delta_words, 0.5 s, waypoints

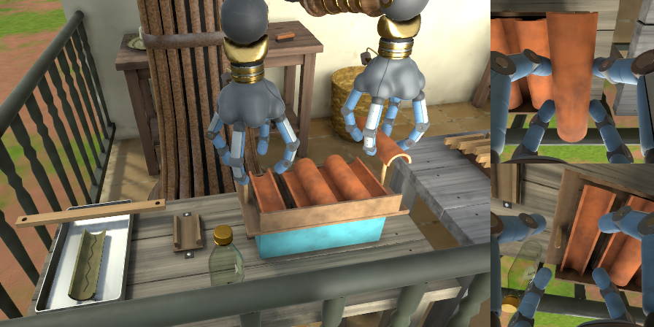R 4 447 595, 4 100 -6, 94 -6 -35, 92, tips 0 -56 179, 56 0 179, 0 55 178, -56 0 179. L 277 434 648, 2 100 -9, 58 6 81, 68, tips 0 44 178, 44 0 178, 0 -44 178, -44 0 178. Camera 655, -2 60 80, 100 3 0

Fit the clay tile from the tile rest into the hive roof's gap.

R left 113 down 13 away 9 tipaway 1 ccw 21 tipleft 1 close 17t500510500i490500500m500490500r510500500 L left 1 up 1 near 1 tipaway 0 close 15t501486495i482510493m490517493r516491494
